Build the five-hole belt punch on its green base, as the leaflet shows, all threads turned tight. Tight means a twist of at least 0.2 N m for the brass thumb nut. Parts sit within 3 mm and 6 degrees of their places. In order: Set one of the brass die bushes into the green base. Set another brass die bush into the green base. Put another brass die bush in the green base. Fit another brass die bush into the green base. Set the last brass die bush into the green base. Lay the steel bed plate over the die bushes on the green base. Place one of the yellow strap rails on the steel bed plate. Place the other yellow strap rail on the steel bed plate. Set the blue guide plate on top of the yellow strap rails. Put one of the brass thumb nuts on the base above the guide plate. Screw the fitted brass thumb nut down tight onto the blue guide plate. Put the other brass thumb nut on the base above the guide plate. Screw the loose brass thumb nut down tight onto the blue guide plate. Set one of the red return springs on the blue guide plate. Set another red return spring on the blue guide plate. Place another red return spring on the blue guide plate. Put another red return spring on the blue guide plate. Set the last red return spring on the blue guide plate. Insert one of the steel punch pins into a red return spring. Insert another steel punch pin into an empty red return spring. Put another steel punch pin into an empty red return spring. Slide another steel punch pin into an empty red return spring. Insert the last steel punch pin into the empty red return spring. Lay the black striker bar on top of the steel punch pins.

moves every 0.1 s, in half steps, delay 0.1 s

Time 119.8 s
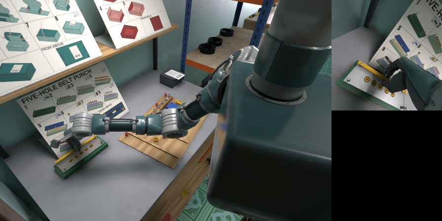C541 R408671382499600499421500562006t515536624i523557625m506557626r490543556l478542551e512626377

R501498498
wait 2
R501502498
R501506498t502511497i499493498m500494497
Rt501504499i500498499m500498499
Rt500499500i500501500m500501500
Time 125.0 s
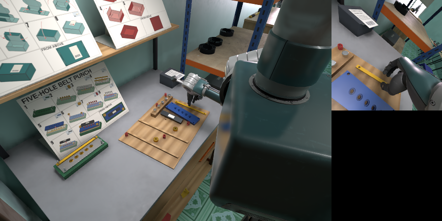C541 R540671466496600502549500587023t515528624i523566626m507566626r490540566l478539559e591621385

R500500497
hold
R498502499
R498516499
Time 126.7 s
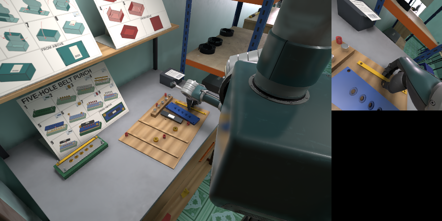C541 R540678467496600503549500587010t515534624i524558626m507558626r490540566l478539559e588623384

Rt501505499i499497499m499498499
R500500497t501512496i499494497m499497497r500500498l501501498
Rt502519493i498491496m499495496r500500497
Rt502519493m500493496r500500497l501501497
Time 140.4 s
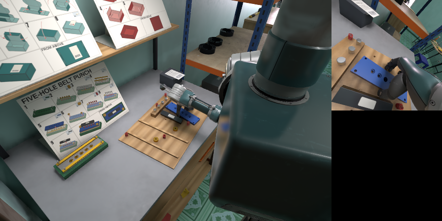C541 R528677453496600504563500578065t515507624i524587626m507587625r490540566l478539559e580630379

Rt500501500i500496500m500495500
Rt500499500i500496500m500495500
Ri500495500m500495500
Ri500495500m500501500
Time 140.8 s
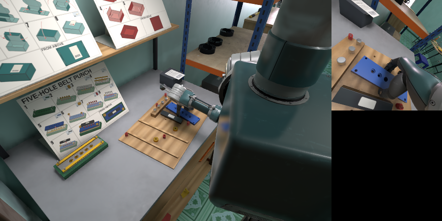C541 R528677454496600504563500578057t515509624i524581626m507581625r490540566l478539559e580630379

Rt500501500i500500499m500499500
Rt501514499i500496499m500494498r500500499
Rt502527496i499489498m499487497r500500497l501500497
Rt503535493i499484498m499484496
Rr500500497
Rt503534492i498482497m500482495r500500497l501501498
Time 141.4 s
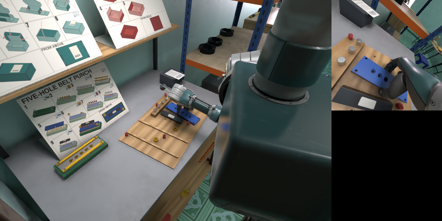C541 R528677453496600504562500578052t515512624i524579625m506579625r490540563l479539557e580630379

Rl501501498
Rr500500497l500500498
R500494497t502534492l500500498
R500476497r500501497l500500498
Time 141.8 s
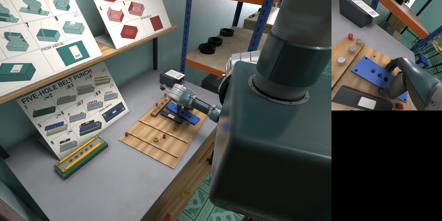C541 R528677453496600504563500578052t515512624i523579625m507579625r490540560l479540554e580630379

R497452498e506490516
R489428492501496498500r500501498l500501498
R475432480498490499500t502521493i500487497m499486497r500501498
R451454468500480500500t501510497i500490498m500490499l500501499
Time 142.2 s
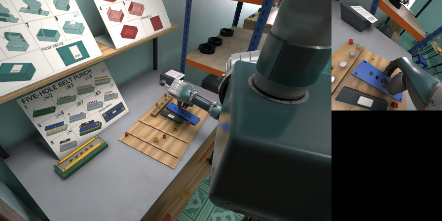C541 R527669453496600504562499579005t517542618i522562622m506562620r490541557l479540552e580628381

R448480466500480500500t498484508i502506503m500506505r500499509l501498508
R472496478501488498500t498485508i501505503m501504505
R493500493500496500500t498489506i501503503m500502504
Rt499501502l500500502
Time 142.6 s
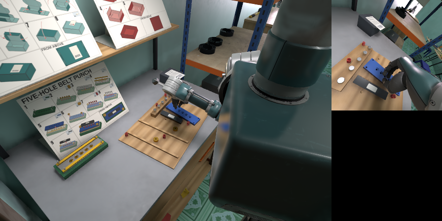C541 R518663447496600504552499585010t516537623i523562624m506561624r490540564l479539558e579628383

Rt500504500i500496500m500495500
Rt500505500i500495500m500495500
Rt500505500i500495500m500495500
Ri500495500m500495500
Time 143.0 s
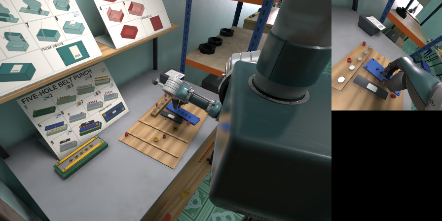C541 R518663447496600503552499586005t515538624i524559625m506556625r490540566l479539559e579628383

R506502502500502500500t500494500i500503500m500506500
R527514514500510500500t500487500i500510500m500513500
R546526522500518500500t500482500i500514500m500516500
R547534523500518500500t500482500i500517500m500518500
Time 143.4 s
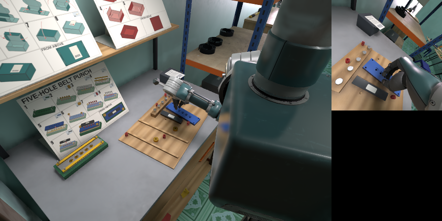C541 R519664448496600503553499585005t515537624i524558625m506557625r490540566l479539559e579628382

R536530518500514500500t500482500i500518500m500518500
R519516508t500483500i500517500m500517500
hold
hold
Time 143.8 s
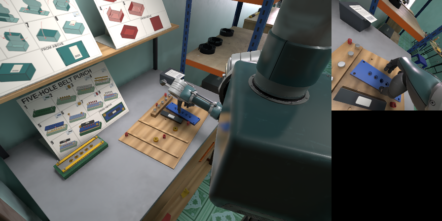C541 R528670453496600503563500578055t515512625i524582626m506582625r490540566l479539559e580629380

hold
R501516498
R500532500
R500534497
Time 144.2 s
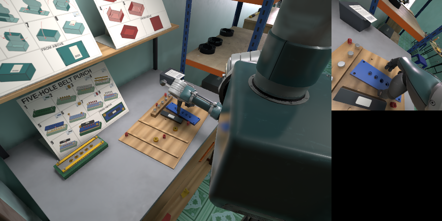C541 R528670453496600503562500578066t515506625i524587626m506587625r490540566l479539559e580629380

R500526497
R501514498
R501504498
hold
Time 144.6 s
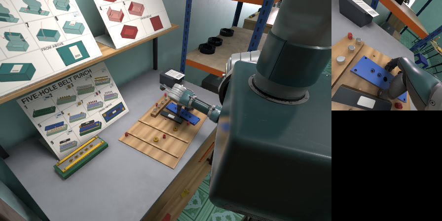C541 R528677453496600503562500578066t515506625i524587626m506587625r490540566l479539559e579630379

Rt500503500i500498500m500497500
Rt500505500i500496500m500495500
Ri500496500m500495500
Rt500504500i500495500m500495500
Rt500499500i500495500m500495500
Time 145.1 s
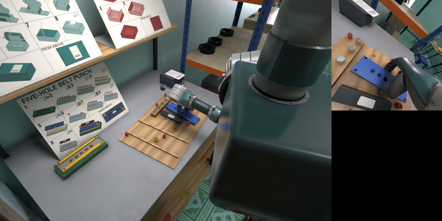C541 R528677453496600503562500578059t515509625i524584626m506583625r490540566l479539559e579630378

Ri500495500m500495500
Rt500501500i500499500m500499500
Rt501515499i499496500m500495499r500500499l500500499
Rt502528496i499490499m500490497r500500497l500500497
Rt503535492i499485497m500485495l501500497
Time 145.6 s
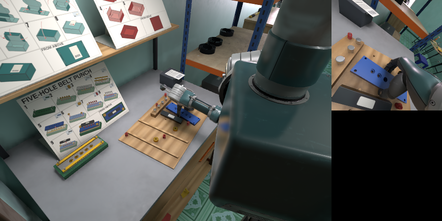C541 R528677453496600503562500578055t515510625i524580626m506579626r490540566l479539559e579630378

Rt503533493i499484497r500500497
Rt503534492i499482497m499482495r500500497l501501497
hold
Rr500500497l500500498
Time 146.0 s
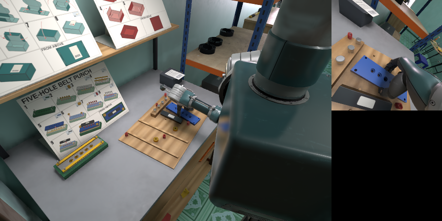C541 R528677453496600503562500578052t515512625i524579625m506579625r490540561l479540555e579630378

Rr500500497l500500498
hold
R502498501
R505498506r499501498l500501499e505494511
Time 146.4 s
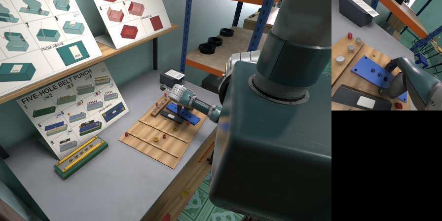C541 R528677453496600503562500578052t515512625i524579625m506579625r491540558l479540553e579630378

R507498507
R507498507t502527495i499487498m500487497r500501499
R507498505t500510499i500496499m500496499r500500501l500499500
Rt500501500i500501500m500501500r501499501l500499501
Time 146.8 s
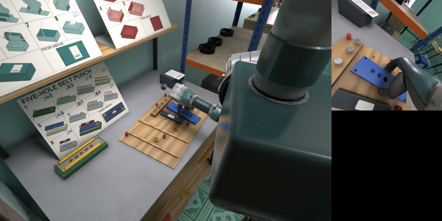C541 R529677455496600503562500578052t515511624i524578625m506578625r490541557l479541552e580629380

Rt500499500i500502500m500502500
Ri500503500m500502500
Rt500499500i500503500m500503500
Rt500496500i500505500m500505500r500500501l501500501
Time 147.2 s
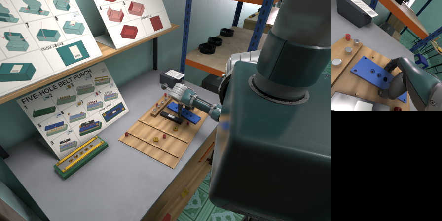C541 R530677455496600503562500578058t515508624i524581625m506581625r491540558l478540553e580629380

Rt500494500i500507500m500507500r499500503l501499502
Rt500497500r499499504l500499505
Rr499501505
Rt500501500r500501504
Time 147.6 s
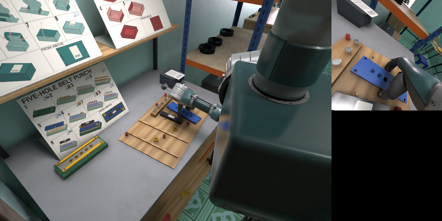C541 R530677455496600503562500578069t515504624i524588625m507588625r490539562l479539556e580629380

Rr500501503l501500502
Rr500500502
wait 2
R498502496
R498504496t500503500i499497500m500497500
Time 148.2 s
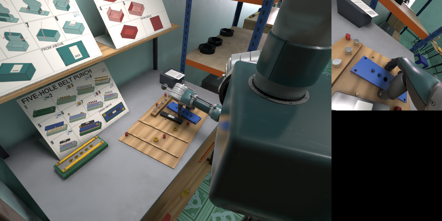C541 R529677455496600503562500578069t515505624i524588625m507588625r490540566l479539559e580629380

Rt500505500i499495500m500495500
Ri500495500m500495500
Rt500505500i500495500m500495500
Rt500504500i500495500m500495500
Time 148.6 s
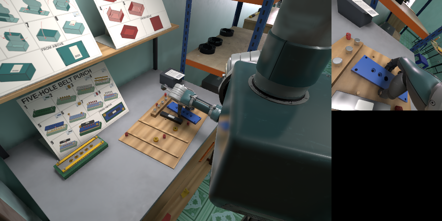C541 R529678455496600503562500578060t515509624i524584625m507584625r490540566l479539559e580629380

Rt500504500i500495500m500495500
Rt500505500i500498500m500498500
Rt501518498i499493499m500493498r500500498l500501499
Rt502530494i499487498m499487496r500500497l500500497
Rt503533493i499484498m499485496r500500497
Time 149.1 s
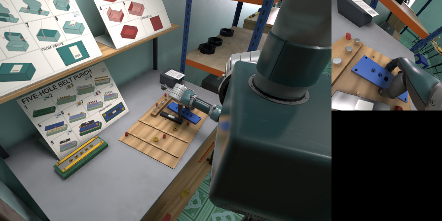C541 R529678455496600503562500578053t515512624i523580625m507580625r490540564l479539558e580629380

Rt503534492i499482497m499482496r500500497l501500497
Rr500500497
Rr500500497l501501498
Rr500500497l500501498
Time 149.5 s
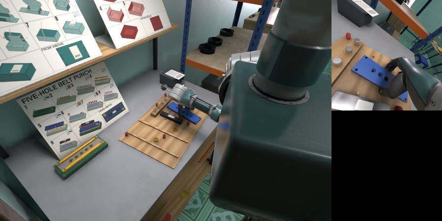C541 R529678455496600503562500578052t515513624i524580625m506580625r490540561l479539555e580629380

hold
R500496497r500501498l500501498
R500476497
R498452496
R487426494502496501500r499501499l500501499
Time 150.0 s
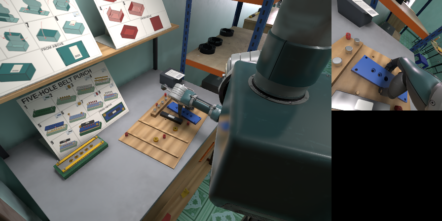C541 R529677454497600503562500578052t515513625i524580625m506580626r490541558l479541552e580629380

R474414482500490500500e502488521
R452436467500482500500e496492519
R433468456500474500500r500501499e489500512
R425490450501470498500e484504506
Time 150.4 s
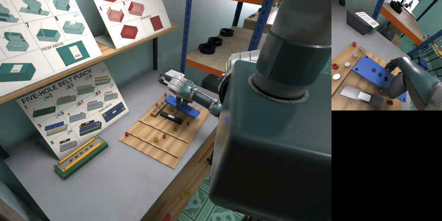C541 R524664451496600503557500582052t515513625i524580625m506580626r490542557l478541551e580628382

R424488452501470498500e480504508
R425490450500470500500e477504508
R423490449500470500500e476506510
R426490448502470501500e471506509
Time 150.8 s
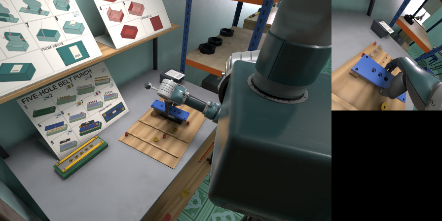C541 R508663441497600502538499593052t515513625i524580625m506580626r490542556l478542551e576629383

R425488450502470501500e469504510
R425490450500470500500e466504510
R425490450500470500500e462504510
R426490448500470500500e460506509
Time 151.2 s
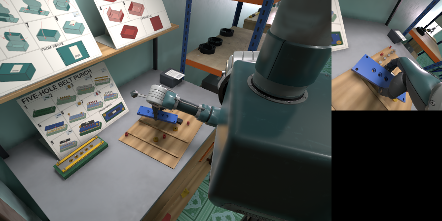C541 R492662430497600502516498599052t515513625i524580625m506580626r490542556l478542551e569630385

R426490448500470500500e458504507
R426490448501470498500e455504505
R425490450502472501500e453504504
R425490450502472501500e452504503
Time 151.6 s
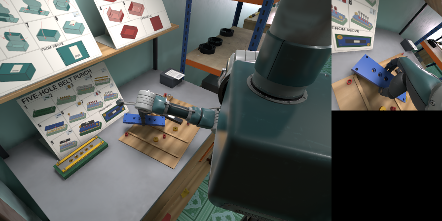C541 R476662420497600502494498600052t515513625i524580625m506580626r490542556l478542551e560631386

R426490448500470500500e452502503
R426490448500470500500e450500502
R426490448500470500500e448500501
R426490448500470500500e446498497
